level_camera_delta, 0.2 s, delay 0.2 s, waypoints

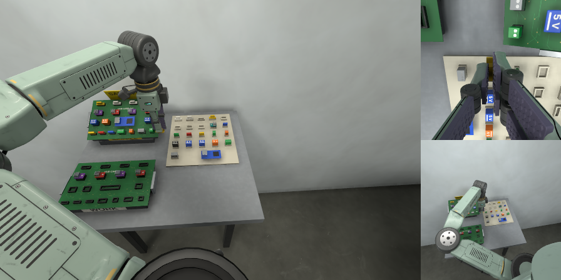R -169 417 464, -1 100 1, -6 -1 100, 4. Base. Camera 529, 0 72 69, 100 0 0

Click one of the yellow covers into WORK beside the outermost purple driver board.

R359501418499501499496 B500500500
